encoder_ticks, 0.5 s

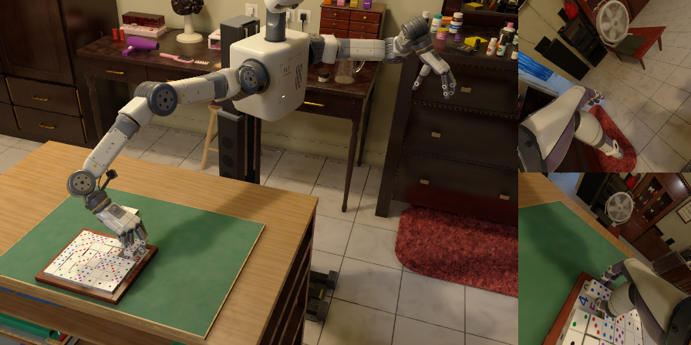R joints 32 104 -110 42 29 78 60, 155 -801 884, 12 2 -99, 95 28 12, 24, tips 15 26 124, 24 65 126, 7 66 125, -11 42 56, -22 41 51. L joints 83 46 -53 107 63 -101 49, 569 214 1110, 0 0 -100, -100 0 0, 96, tips 15 12 123, 21 -106 124, 4 -106 125, -13 -107 122, -28 -104 102. Torso joints 649. Base. Camera 1047 -1433 1814, -50 67 -55, 80 60 2
2416,3236,802,2528,2374,2934,2728,24,15,26,124,24,65,126,7,66,125,-11,42,56,-22,41,51,2997,2567,1446,3267,2764,903,2608,96,15,12,123,21,-106,124,4,-106,125,-13,-107,122,-28,-104,102,649,0,0,2048

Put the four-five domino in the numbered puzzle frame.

2415,3229,796,2517,2374,2941,2733,10,16,38,122,23,59,124,6,61,124,-11,42,56,-21,41,52,2997,2567,1446,3267,2764,903,2608,96,15,12,123,21,-106,124,4,-106,125,-13,-107,122,-28,-104,102,649,0,0,2048
